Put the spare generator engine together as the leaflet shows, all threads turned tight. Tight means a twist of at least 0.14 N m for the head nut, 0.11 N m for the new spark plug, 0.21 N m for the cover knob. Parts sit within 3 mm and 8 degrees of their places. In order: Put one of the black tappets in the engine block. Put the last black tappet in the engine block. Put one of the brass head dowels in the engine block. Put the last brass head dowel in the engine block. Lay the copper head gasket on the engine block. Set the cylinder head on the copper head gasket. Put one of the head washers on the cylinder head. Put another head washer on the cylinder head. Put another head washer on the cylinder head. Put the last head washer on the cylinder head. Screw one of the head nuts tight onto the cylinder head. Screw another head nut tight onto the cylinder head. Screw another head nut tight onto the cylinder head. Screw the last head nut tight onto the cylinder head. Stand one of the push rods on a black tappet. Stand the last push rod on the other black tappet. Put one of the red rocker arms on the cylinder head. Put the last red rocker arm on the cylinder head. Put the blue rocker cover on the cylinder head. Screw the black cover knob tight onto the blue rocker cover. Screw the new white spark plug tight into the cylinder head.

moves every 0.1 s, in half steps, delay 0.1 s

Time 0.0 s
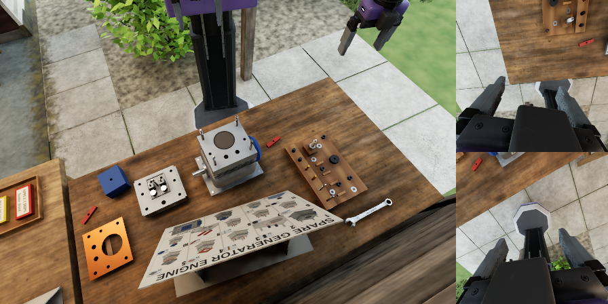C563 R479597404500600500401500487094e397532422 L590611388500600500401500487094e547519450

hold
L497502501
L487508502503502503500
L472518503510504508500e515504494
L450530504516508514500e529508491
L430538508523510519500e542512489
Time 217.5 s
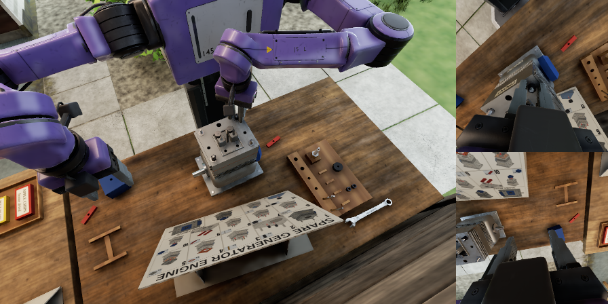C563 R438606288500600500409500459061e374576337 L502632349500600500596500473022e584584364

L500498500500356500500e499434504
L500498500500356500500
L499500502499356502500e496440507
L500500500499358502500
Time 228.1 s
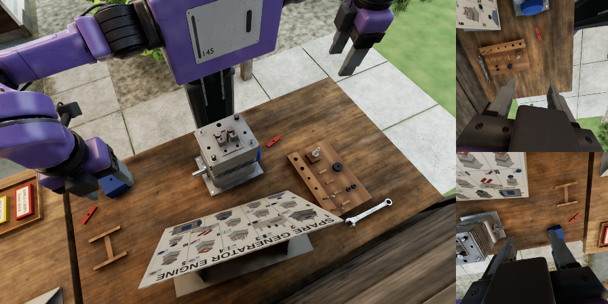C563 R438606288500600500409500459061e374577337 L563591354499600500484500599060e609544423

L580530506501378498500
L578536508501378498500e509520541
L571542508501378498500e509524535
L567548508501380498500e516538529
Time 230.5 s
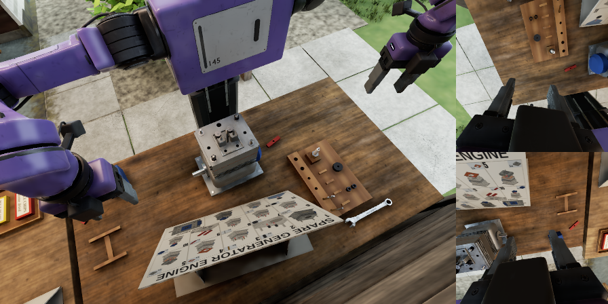C563 R443606278500600500409500459061e379577326 L591606346499600500400499501060e619554426

hold
hold
hold
hold
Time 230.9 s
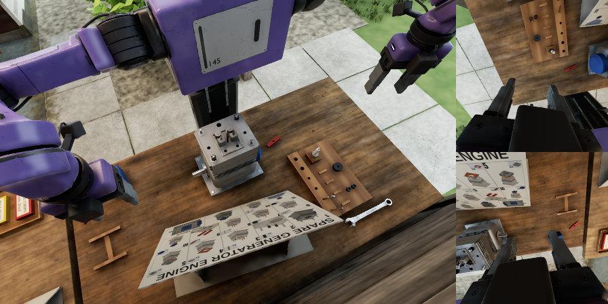C563 R442606279500600500409500459061e379576326 L591606347500600500400500501060e619554426

hold
L503514486500508500500
L507530475500518500500
L510560457500532500500
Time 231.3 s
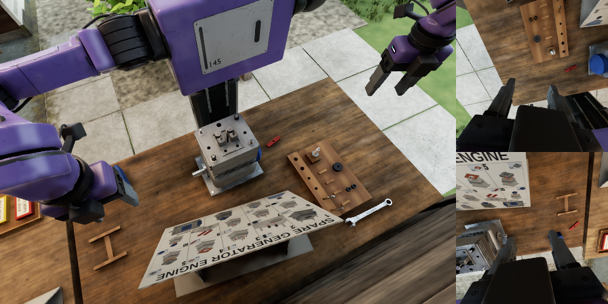C563 R443606278500600500409500459061e379576326 L591607345499600500400499503060e619554425

L515586444500542500500
L515608438500548500500
L516618436498552499466e509530429
L516620436498554499500e509538425
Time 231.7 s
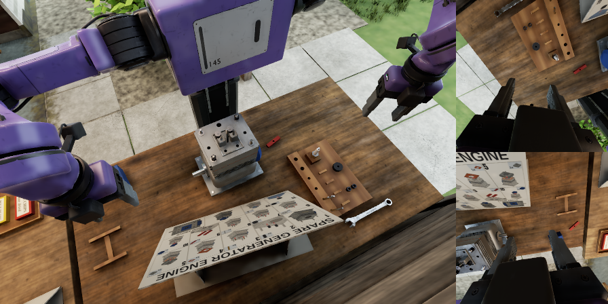C563 R443606278500600500409500459061e379576326 L594621336499600501404499526060e620554416

L515620438498554499500
L515620438498554499500
L517622438498554499500
L515622438497554501500
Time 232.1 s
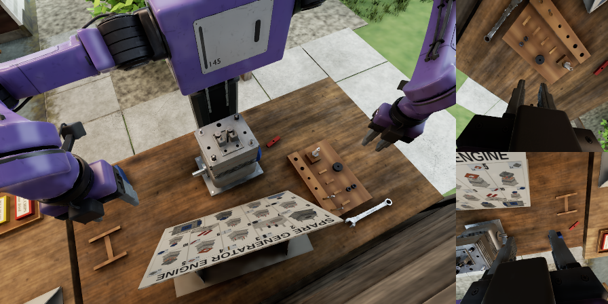C563 R443606278500600500409500459061e379576326 L596642325500600501416499555026e620560403

L516622440497554501500e491562427
L515620444496552499500e489570433
L514614448496548499500
L510596459496540499500
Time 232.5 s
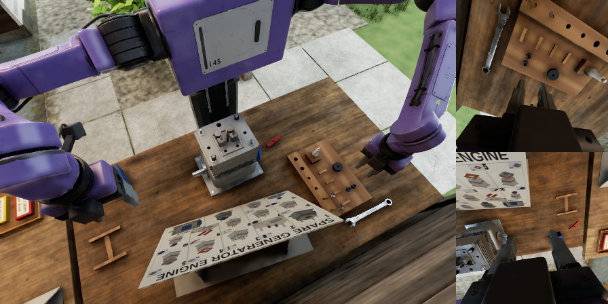C563 R443606278500600500409500459061e379577326 L598662315500600501437499578026e619570390

L507574473498530499500
L503542484498518499500
hold
L501504498
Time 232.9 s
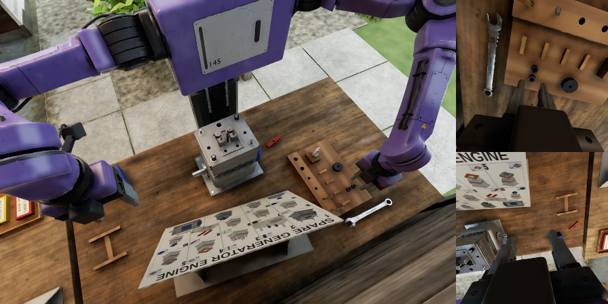C563 R443606278500600500409500459061e379576326 L600674311500600501451499587026e616578382

hold
hold
hold
L498514499
L496530499497498501500
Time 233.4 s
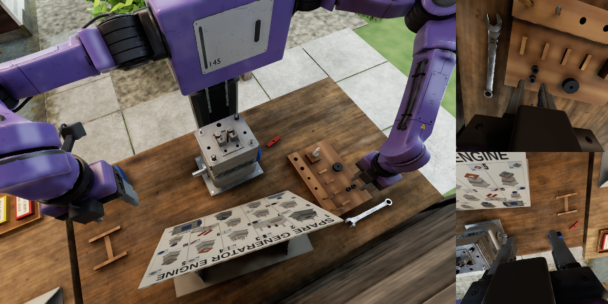C563 R443606278500600500409500459061e379576326 L600674311500600500451500587026e616578382

L496542499
L498540499
L500526500500500500500
hold
